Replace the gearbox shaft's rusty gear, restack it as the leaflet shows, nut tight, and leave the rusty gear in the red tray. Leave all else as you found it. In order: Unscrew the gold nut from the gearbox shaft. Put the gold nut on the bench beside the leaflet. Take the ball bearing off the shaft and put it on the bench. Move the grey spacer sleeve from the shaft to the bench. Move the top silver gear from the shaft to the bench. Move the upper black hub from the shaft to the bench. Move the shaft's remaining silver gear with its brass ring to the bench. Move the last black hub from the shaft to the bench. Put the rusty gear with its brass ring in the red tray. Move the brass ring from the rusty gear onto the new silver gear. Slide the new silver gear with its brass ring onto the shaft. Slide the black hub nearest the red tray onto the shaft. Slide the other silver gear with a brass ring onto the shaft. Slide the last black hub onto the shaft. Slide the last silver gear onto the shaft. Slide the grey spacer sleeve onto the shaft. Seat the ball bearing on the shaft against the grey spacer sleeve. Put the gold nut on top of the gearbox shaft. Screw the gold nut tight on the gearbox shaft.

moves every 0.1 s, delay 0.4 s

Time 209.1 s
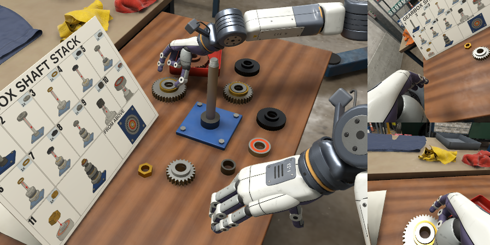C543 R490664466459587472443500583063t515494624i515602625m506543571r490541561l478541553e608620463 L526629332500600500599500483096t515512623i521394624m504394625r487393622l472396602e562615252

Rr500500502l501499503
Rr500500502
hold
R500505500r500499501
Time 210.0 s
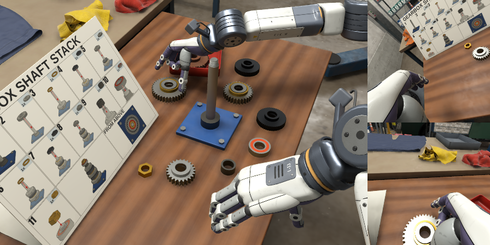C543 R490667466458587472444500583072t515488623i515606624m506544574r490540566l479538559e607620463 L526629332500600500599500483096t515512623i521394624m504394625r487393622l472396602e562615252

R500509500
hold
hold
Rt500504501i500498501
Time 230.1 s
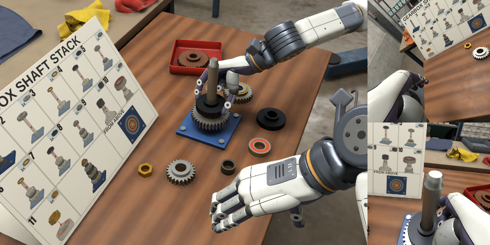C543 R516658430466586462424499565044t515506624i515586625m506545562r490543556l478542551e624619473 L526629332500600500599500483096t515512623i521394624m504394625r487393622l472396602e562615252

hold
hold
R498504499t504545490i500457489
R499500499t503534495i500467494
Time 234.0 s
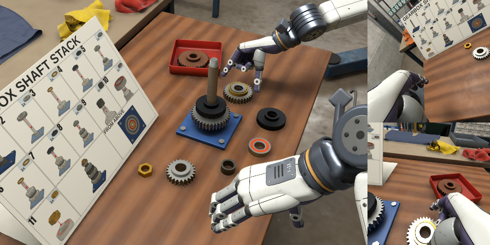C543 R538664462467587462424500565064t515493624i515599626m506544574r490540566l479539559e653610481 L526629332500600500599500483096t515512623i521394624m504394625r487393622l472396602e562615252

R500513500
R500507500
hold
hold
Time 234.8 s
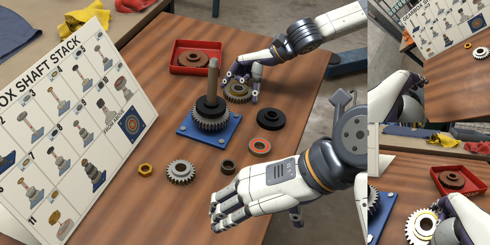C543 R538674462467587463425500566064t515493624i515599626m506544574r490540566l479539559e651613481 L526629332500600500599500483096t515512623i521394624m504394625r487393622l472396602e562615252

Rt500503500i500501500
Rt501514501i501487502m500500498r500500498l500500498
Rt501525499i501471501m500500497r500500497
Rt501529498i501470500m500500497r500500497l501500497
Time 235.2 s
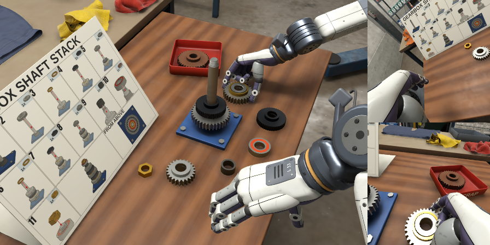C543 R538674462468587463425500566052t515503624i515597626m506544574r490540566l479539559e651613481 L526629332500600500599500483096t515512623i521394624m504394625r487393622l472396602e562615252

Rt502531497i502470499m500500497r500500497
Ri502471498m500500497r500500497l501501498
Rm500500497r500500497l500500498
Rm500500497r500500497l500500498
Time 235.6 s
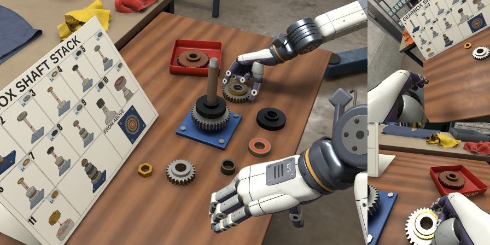C543 R538674462468587463425500566048t515505625i515592627m506544570r490540562l479540556e651613481 L526629332500600500599500483096t515512623i521394624m504394625r487393622l472396602e562615252

hold
Rm500500497r500501497l500501498
R500495499
R500487499m500500497l500501498
R499473500
R499456500m500501498r499501499l500501499
R499443498
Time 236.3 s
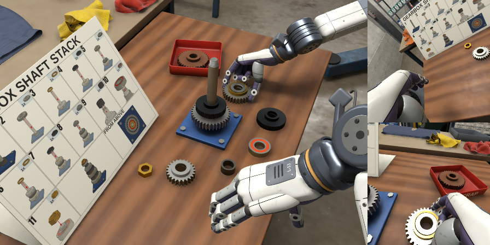C543 R538674462468587463425501566048t515505625i515592626m506544565r490541557l479541552e651613481 L526629332500600500599500483096t515512623i521394624m504394625r487393622l472396602e562615252

R498437496
R495436492r500502499e495487501
R493438489
R490439484
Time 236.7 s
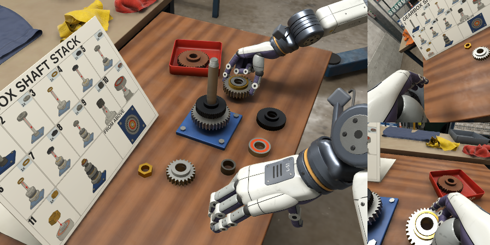C543 R537663462468587463425501566048t513505625i515592626m506545563r490541556l478542551e653609481 L526629332500600500599500483096t515512623i521394624m504394625r487393622l472396602e562615252

R486443478
R481449471
R476457464
R473469459
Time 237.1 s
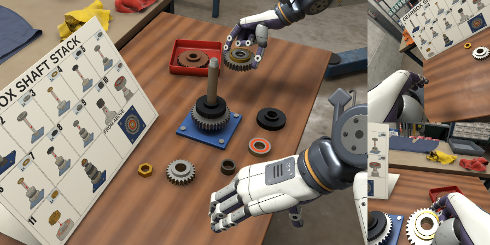C543 R535637458468587463425500566048t513505625i515592626m506545562r490543556l478542551e649605482 L526629332500600500599500483096t515512623i521394624m504394625r487393622l472396602e562615252

R470481455
R473495459t505531497
R479503468
R488505481
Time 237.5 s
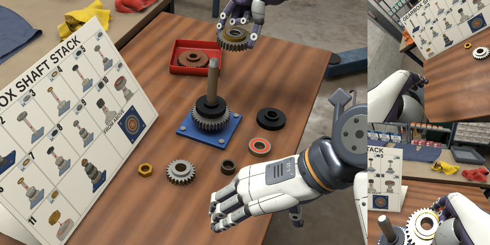C543 R527621447468587463425501566048t513505625i515592626m506545562r490543556l478542551e633605478 L526629332500600500599500483096t515512623i521394624m504394625r487393622l472396602e562615252

R496502492
hold
hold
hold
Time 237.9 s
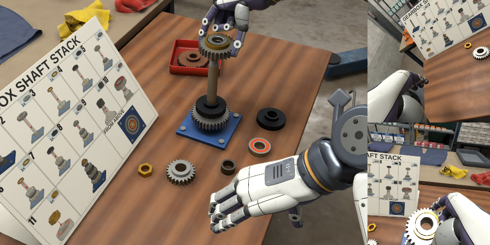C543 R516621431468587463425501566048t514505625i515592626m506545562r490543556l478542551e619606473 L526630332500600500599500483096t515512623i521394624m504394625r487393622l472396602e562615252

hold
hold
hold
R502497500
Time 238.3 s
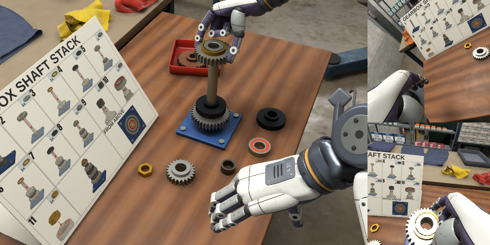C543 R516621431468587463425500566048t514505625i515592626m506545562r490543556l478542551e619606473 L526630332500600500599500483096t515512623i521394624m504394625r487393622l472396602e562615252

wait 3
R501503499t505538493i503463496
R502509498t505540493i503461496
R502514498t505541492i503460495
R502515499
R501516500
R501518500
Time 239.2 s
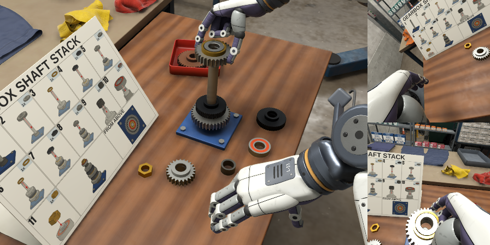C543 R516623431468587463425500566048t515506625i515592626m506545562r490543556l478542551e620607473 L526630332500600500599500483096t515512623i521394624m504394625r487393622l472396602e562615252

R500525500e504506501
R500531500e506507502
R501535500
R501534500
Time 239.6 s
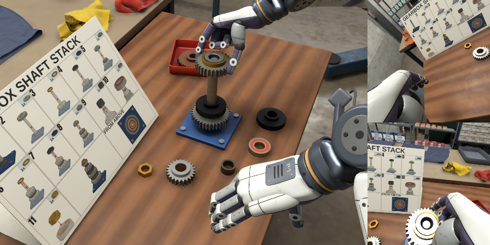C543 R517631430468587463425500566048t515505625i514592626m506545562r490543556l478542551e621610473 L526629332500600500599500483096t515512623i521394624m504394625r487393622l472396602e562615252

R500530500
R501524500
R501518500
R500512500
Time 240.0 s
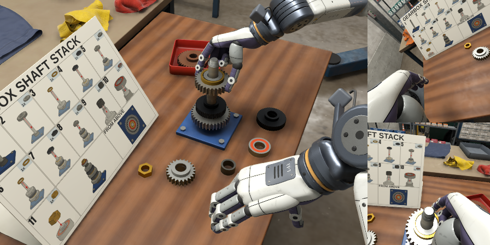C543 R517645430468587462425501566048t515506625i514592626m506545562r490543556l478542551e623613474 L526630332500600500599500483096t515512623i521394624m504394625r487393622l472396602e562615252

R500504500
hold
hold
Rt503541492i504459495
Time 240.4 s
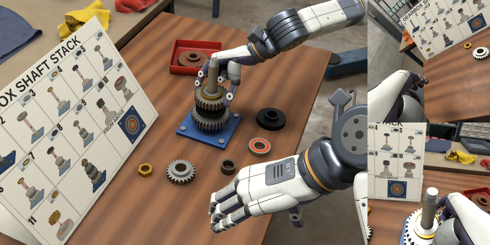C543 R517653430468587462425500566048t515505625i514592626m506545562r490543556l478542551e624617473 L526630332500600500599500483096t515512623i521394624m504394625r487393622l472396602e562615252

hold
R500501500t501521499i501479500
Rt501500500i499500500
Rt500498500i499502500
Rt500496500i500504500
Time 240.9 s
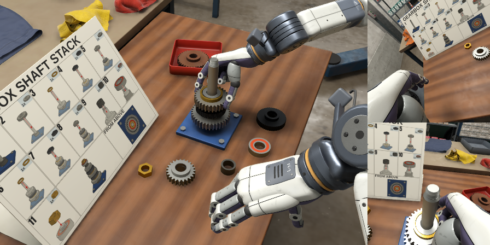C543 R517653430468587463425500566048t515506625i515592626m506545562r490543556l478542551e624617473 L526629332500600500599500483096t515512623i521394624m504394625r487393622l472396602e562615252

Rt500488500i500509499m500499503r500499502l500499501
Rt500489499i501509498m500498507r500496503l500500503
Rt500493499i501503499m500499509r500499505l500499504
Rt500499500r500499504l501497504
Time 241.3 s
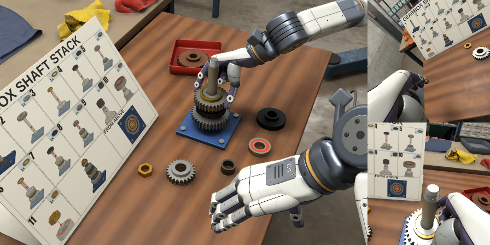C543 R517653430467587463425500566055t515501625i514596626m506545562r490543556l478542551e624617473 L526629332500600500599500483096t515512623i521394624m504394625r487393622l472396602e562615252

Ri500498501m500500505r500501505l501498505
Rm500500503r500499505
hold
Rr500500502l500500502
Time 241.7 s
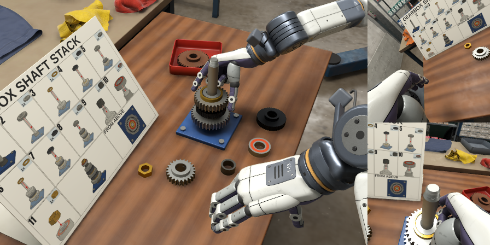C543 R517653430467587463425500566066t515492624i515601625m506543571r490541560l478540555e624617473 L526629332500600500599500483096t515512623i521394624m504394625r487393622l472396602e562615252

Rr500500501
hold
hold
hold
R499500500
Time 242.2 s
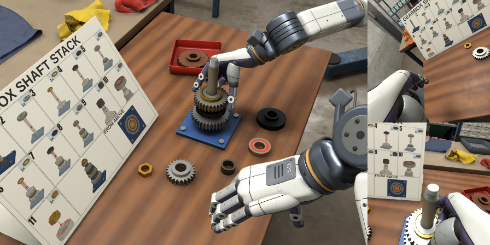C543 R517653430468587463425500566065t515492624i515601625m506543574r490540566l478539560e624617473 L526629332500600500599500483096t515512623i521394624m504394625r487393622l472396602e562615252

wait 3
R501490501t500503501i500498501
R504481502500499500500t500516503i500485503m500500498r500500498l501500498
R516477509500496500500t501532503i501470503m500500497r500500497l501500497
R530485515500494500500t502541499i503460499m500500497r500500497
R543497516499492500500t500491499i500509499m500500502r500500502l500500501
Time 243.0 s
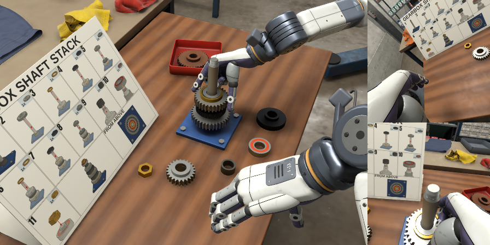C543 R517651430467587463425500566062t515494625i515599626m506543574r490540566l478539560e624617473 L526629332500600500599500483096t515512623i521394624m504394625r487393622l472396602e562615252

R550509512499491500500t499481498i498518498m500500502r500500502
R552520506500491500500t499474497i498525497m500500503r500500502
R550526502500491500500t500487497i500512497r500500501l500500501
R546531499500491500500i500510497
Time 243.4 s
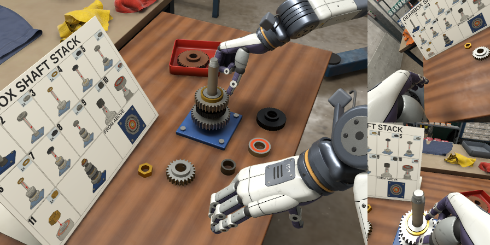C543 R529647435471587460420500559030t516516628i516579629m506543573r490540564l479539558e635612478 L526629332500600500599500483096t515512623i521394624m504394625r487393622l472396602e562615252

R542532499500491500500
R531528498500493500500i500505498
R520523498499495500500i500505498
R508513498
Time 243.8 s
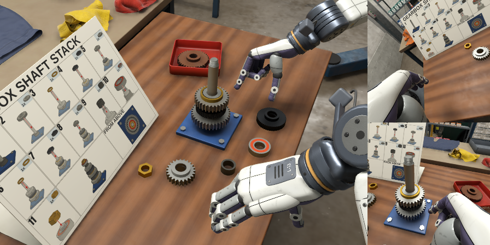C543 R549657436475587457413500549056t515497624i515592627m506543574r490540566l479539560e655607482 L526629332500600500599500483096t515512623i521394624m504394625r487393622l472396602e562615252

R503506500
Ri500504498
Ri500504498
Ri500504498
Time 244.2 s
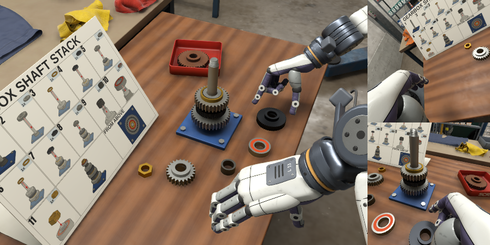C543 R556665435478586455410500544056t515497624i515593627m506543575r490540566l479539560e662605482 L526629332500600500599500483096t515512623i521394624m504394625r487393622l472396602e562615252

R499503500i500504498
R499510501501499499500i500504498
R500516501i500504498
R500519501500500500500i500505498
R500517500i500505498
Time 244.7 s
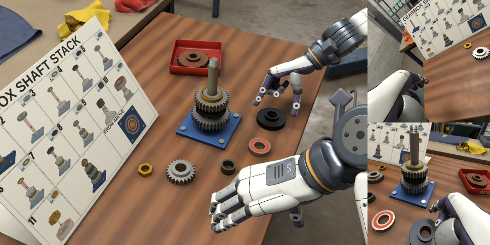C543 R556665435478586455410500544056t515497624i515593627m506543575r490540566l479539560e662605482 L526629332500600500599500483096t515512623i521394624m504394625r487393622l472396602e562615252

R500514500
R500509500i500504498
Ri500504498
Ri500504498
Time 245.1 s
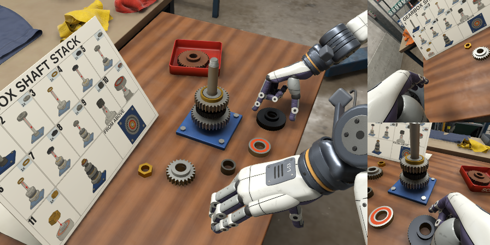C543 R556672435478587455410500544056t515497624i515593627m506543575r490540566l479539560e660607482 L526629332500600500599500483096t515512623i521394624m504394625r487393622l472396602e562615252

Ri500504498
Rt500512500i500498498
hold
Rt500512500i500497498
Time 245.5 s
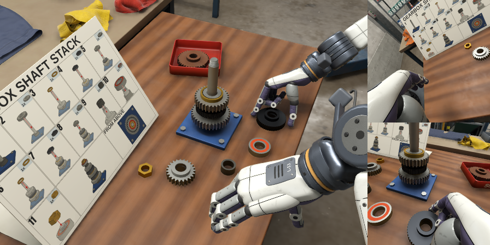C543 R556674435478587455410500544056t515497624i515593627m506543575r490540566l479539560e660608482 L526629332500600500599500483096t515512623i521394624m504394625r487393622l472396602e562615252

Rt500499500i500493499
Rt500503500i500497500
Rt501514500i501487501m500500497r500501498l500500498
Rt501526498i501479500r500500497l501500497
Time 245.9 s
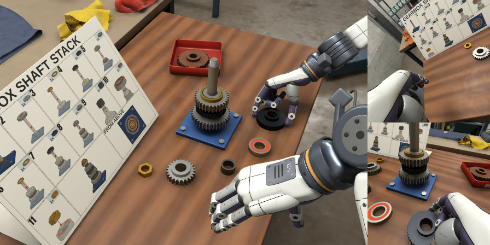C543 R556674435478587455410500544046t515506624i515590625m506543575r490540566l479539560e660608482 L526629332500600500599500483096t515512623i521394624m504394625r487393622l472396602e562615252

Rt502528496i502475498m500500497r500500497
Rm500500497r500500497l501501497
Ri502474498m500500497r500500497
Rm500500497r500500497l500500498
Rm500500497r500500497l500500498
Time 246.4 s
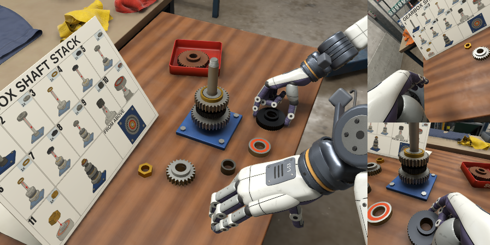C543 R556674435478587455410500544043t515508624i515588626m506543571r490540563l479539557e660608482 L526629332500600500599500483096t515512623i521394624m504394625r487393622l472396602e562615252

hold
R500499500m500500497r500501497l500501498
R500493500
R499484500m500500497l500501498
R498470499500501500500m500501498r499501499
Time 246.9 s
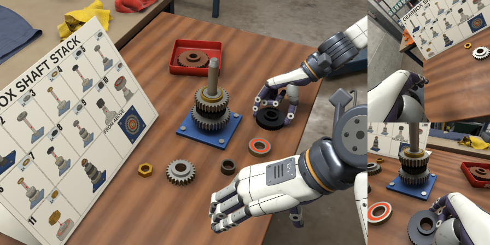C543 R556674435478587455410500544043t515508624i515588626m506543567r490540559l479540554e660608482 L526629332500600500599500483096t515512623i521394624m504394625r487393622l472396602e562615252

R498460499500502500500
R495449499500504500500
R492446499500505500500t503526497m500501499r500502499l500501500
R486445498500506500500
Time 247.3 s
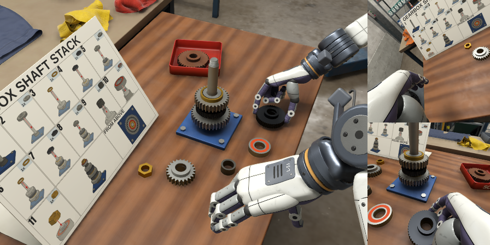C543 R556669435478587455410501544043t514508624i515588626m506544564r490541557l478541551e661606482 L526630332500600500599500483096t515512623i521394624m504394625r487393622l472396602e562615252

R481448497500505500500
R475449497500505501500e470501499
R471452496500505500500
R467455495500506500500
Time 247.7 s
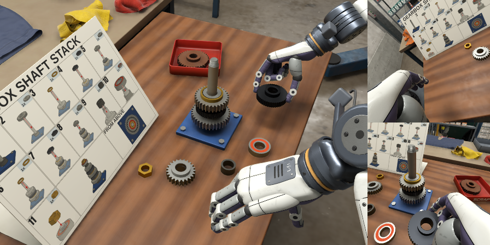C543 R552647435475587457414501551043t514508624i515588626m506545562r490543556l478542551e660604482 L526629332500600500599500483096t515512623i521394624m504394625r487393622l472396602e562615252

R463459494500506500500
R459464495500506501500
R457469494500506501500
R457478494500505500500
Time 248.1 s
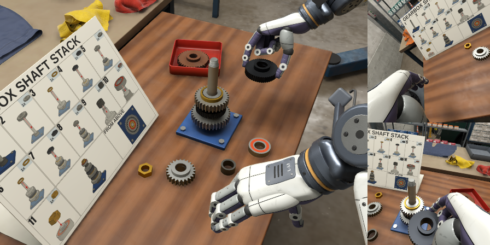C543 R539629433472587459418501557044t514508624i515588626m506545562r490543556l478542551e646605481 L526629332500600500599500483096t515512623i521394624m504394625r487393622l472396602e562615252

R461487494501505500500
R472500496
R483507498500503501500
R494507500t504526497
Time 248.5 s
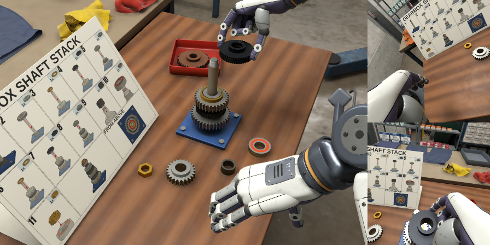C543 R522618431470587460422501563043t514508624i515588626m506545562r490543556l478542551e626606476 L526629332500600500599500483096t515512623i521394624m504394625r487393622l472396602e562615252

R499502501500501501500
R501498500
hold
hold
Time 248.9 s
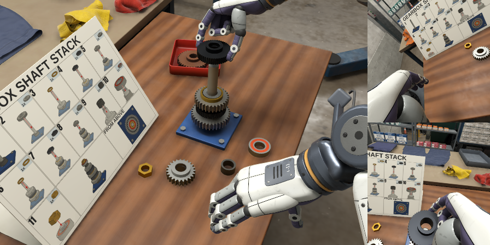C543 R516621431468587462424501565043t514508624i515588626m506545562r490543556l478542551e619607473 L526630332500600500599500483096t515512623i521394624m504394625r487393622l472396602e562615252

hold
hold
hold
hold
R502504500t504535494i502466495
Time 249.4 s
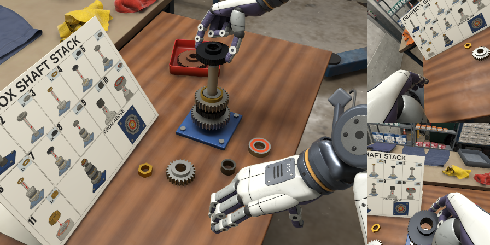C543 R516621431468587462424500565044t515508624i515588626m506545562r490543556l478542551e619607473 L526629332500600500599500483096t515512623i521394624m504394625r487393622l472396602e562615252

R503510499t505537493i503464494
R503515499t505539492i504462493
R502515500
R501517500
R501520500
R500528500t503540491
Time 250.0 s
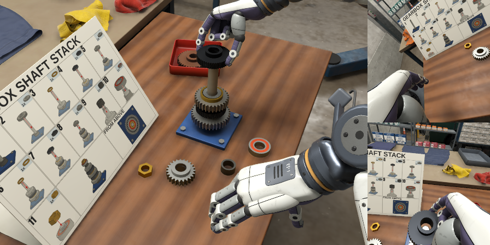C543 R517625431468587462424500565043t516508625i515588626m506545562r490543556l478542551e620608473 L526629332500600500599500483096t515512623i521394624m504394625r487393622l472396602e562615252

R500533500
R500534500
R500530500
R500522500
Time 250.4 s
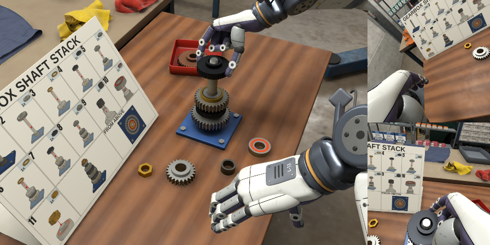C543 R517633431467587462424500565043t516508625i516588626m506545562r490543556l478542551e622611474 L526629332500600500599500483096t515512623i521394624m504394625r487393622l472396602e562615252

R500516500
R499509500
hold
hold
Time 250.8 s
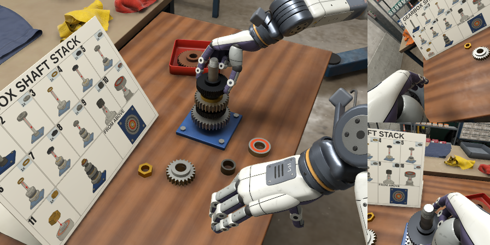C543 R517644430467587462424500565043t516509625i516588626m506545562r490543556l478542551e623615474 L526629332500600500599500483096t515512623i521394624m504394625r487393622l472396602e562615252

hold
R500501500t501520498i501480499
Rt501500500i500499500
Rt500498500i500502500
